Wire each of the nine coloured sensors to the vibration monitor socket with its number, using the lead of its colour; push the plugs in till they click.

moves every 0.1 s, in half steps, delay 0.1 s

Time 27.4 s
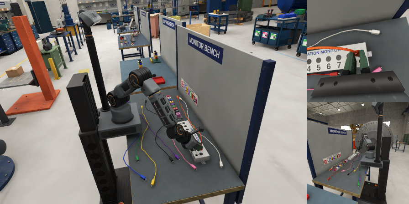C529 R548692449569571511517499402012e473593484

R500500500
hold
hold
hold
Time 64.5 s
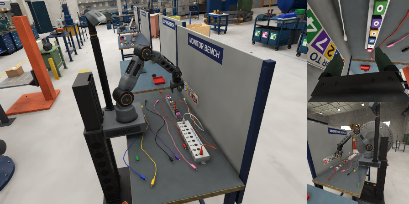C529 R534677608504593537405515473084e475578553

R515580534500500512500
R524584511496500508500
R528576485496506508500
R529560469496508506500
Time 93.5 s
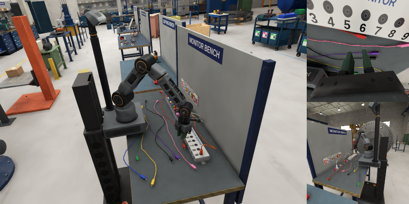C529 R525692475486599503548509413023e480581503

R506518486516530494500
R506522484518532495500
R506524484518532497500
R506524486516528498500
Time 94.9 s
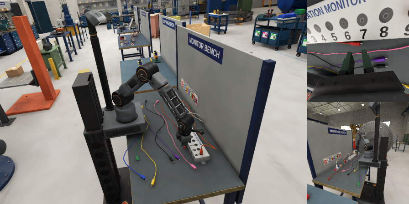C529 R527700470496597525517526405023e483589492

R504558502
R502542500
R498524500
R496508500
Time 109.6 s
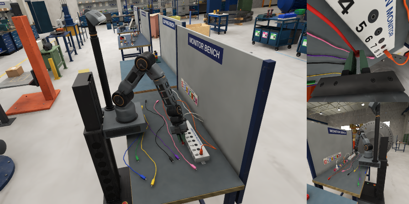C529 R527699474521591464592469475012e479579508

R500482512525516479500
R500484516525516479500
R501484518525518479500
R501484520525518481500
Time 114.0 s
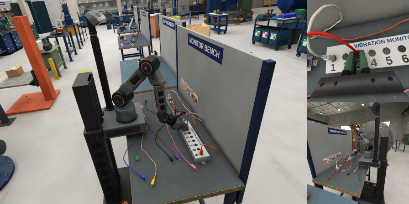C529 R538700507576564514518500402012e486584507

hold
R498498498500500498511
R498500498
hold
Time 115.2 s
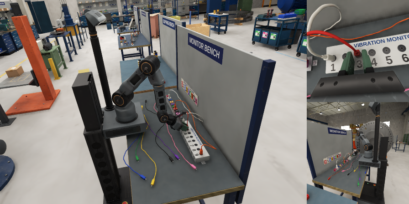C529 R537700507576564513517500401023e486585507

R484482498498502502500
R488466500496512508500
R498452506496524514500
R501444526499530518500
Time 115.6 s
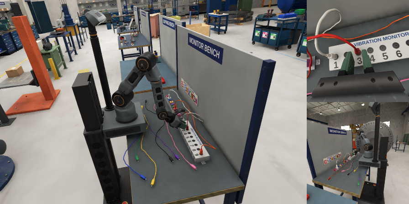C529 R535694507574567507511499401023e481580509

R495442546505532518500
R490446566513530518500
R486456582521524519500
R485462594527520517500
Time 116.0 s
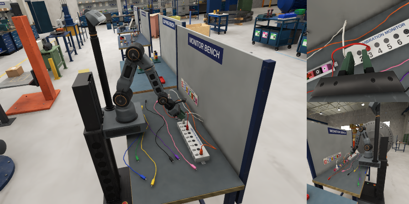C529 R534682519564577496487505401023e466569524

R483468602530516515500
R483474606529512517500
R483480608529510519500
R481484609529508519500
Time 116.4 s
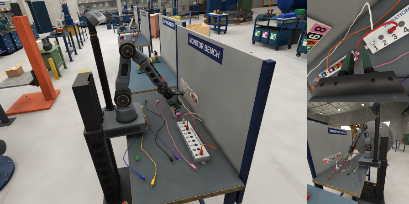C529 R530676541554584506474524406023e455565530

R479484613529508521500
R479486613529506523500
R479488613529506523500
R479494609527506525500
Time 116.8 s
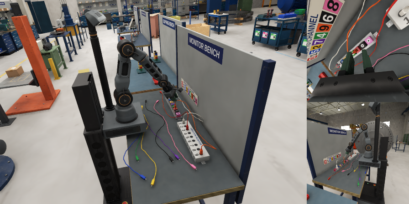C529 R525673565541589522463538415023e452565533

R479496609525508527500
R481498609525508527500
R479502609523508529500
R479504605521508529500
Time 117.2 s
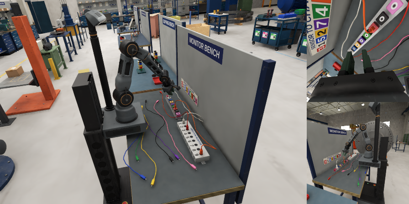C529 R520672589524590537450545426023e456566539

R479506605521510529500
R481508603521512531500
R481510599519512531500
R481514595515512530500
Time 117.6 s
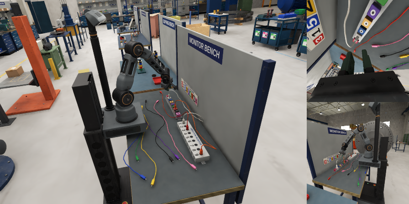C529 R514673612507586550434542437023e462570548

R483516594515514532500
R485518590513514532500
R485520586513516530500
R486522580511518530500
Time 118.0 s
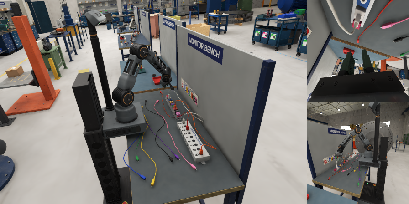C529 R510676633492581558420530448023e468577559

R486526576509518532500
R488528570507518532500
R492530564507518530500
R490536564505514524500
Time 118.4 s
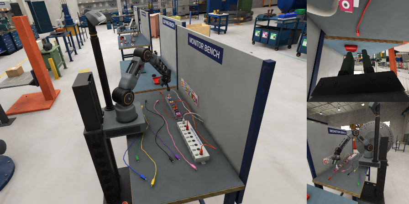C529 R506680649482574565409512461023e473585569

R490546564503506518500
R490558558502500510500
R495566546500496504500
R499566524498498502500
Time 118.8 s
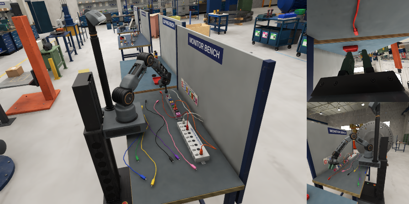C529 R503690663475569567407501464023e476597579

R504558506496500502500
R504536498
hold
hold
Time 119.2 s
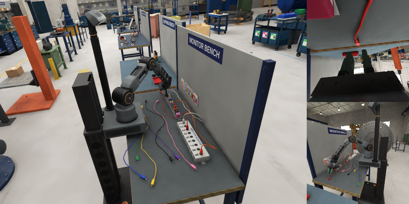C529 R503700665474570566407500463023e479606584

hold
hold
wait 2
R491518518
R485536536
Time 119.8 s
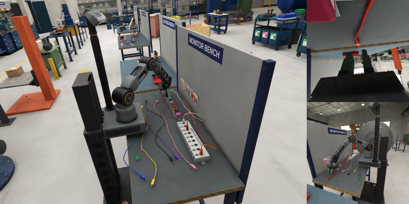C529 R503700665474570566407500464023e479606584

R485538536
R491532524
R496522512
R498516504
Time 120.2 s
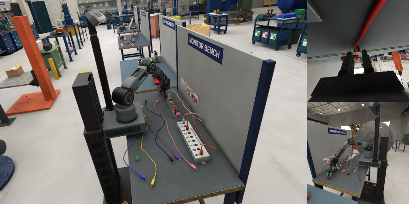C529 R500708672474570566407500463023e478614588

R500508500
hold
hold
R500498500500500500476
hold
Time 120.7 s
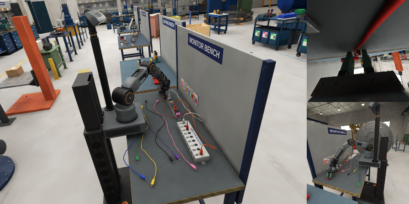C529 R500710672474570566407500463023e478616589

R500500500
hold
hold
hold
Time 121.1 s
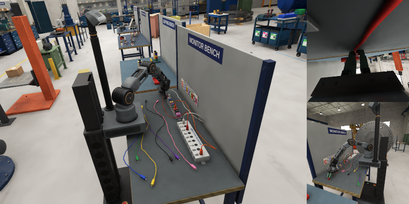C529 R500710672474570566407500463012e478616589

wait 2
R498488516504498484500
R495476532509498468500
R495468532507498462500
R497468524505496462500
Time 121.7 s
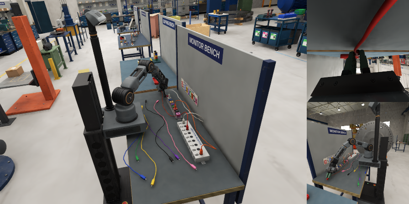C529 R500707677484571569409515463012e475614590

R498466516503496462500
R498466510499496462500
R500464502497496462500
R502466494495496462500
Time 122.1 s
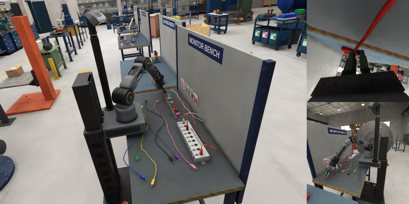C529 R499699680503572569418541460012e469607590

R502468486491496464500
R503468480487494464500
R505470474485494466500
R507472470483494465500
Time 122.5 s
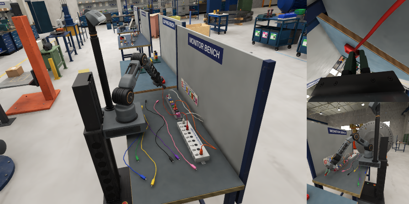C529 R500692677520574564434559453012e464599588

R507474466481492467500
R507478462479492469500
R509480458477492471500
R509484456475490473500
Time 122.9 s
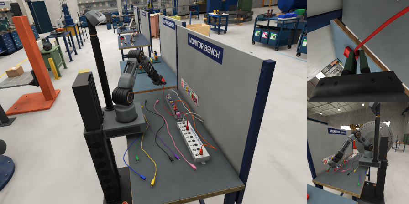C529 R502686669536576555453565441012e460592584

R509486454475490473500
R511488452475490473500
R513490454473488475500
R513496456471488477500
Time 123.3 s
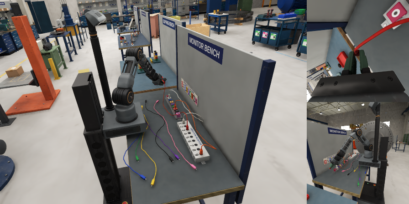C529 R504683660546577545469561427012e457587580

R513498456471488477500
R513502458471488479500
R515504460471488481500
R517508463471488481500
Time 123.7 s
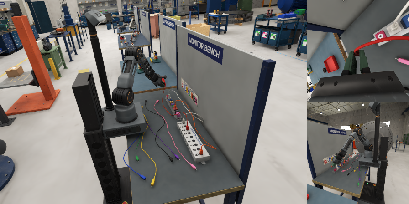C529 R507683650556577532488545411012e456585578

R517512465471486481500
R515516466469486483500
R517520470468486485500
R517522474468484485500
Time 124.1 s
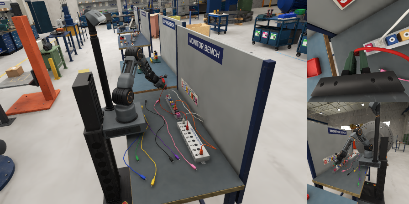C529 R511686642564574520503524403012e457585579

R519526479468482485500
R517528482472484487500
R510520490482490491500
hold
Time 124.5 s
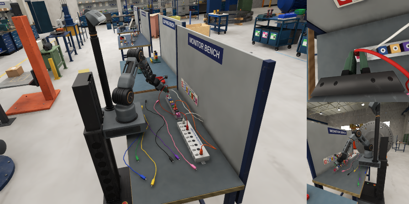C529 R515692637569571512517501401012e459589582

hold
hold
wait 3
R498514498
R498526498
